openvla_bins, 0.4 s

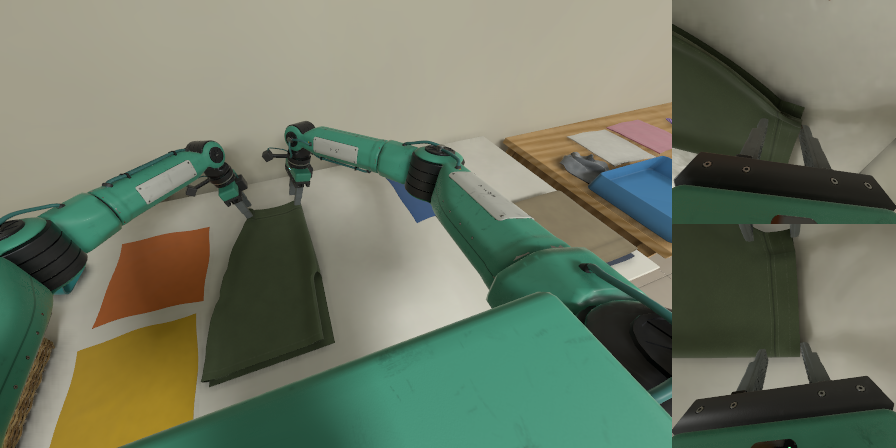R -138 -92 811, -20 73 65, -41 -66 63, 46. L -285 -49 781, 25 62 74, -31 -67 67, 44. Base. Head -18 50. Camera 627, 0 -64 -77

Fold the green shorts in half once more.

127 127 133 122 139 141 100 133 124 138 127 131 131 102 128 128 128 128 128
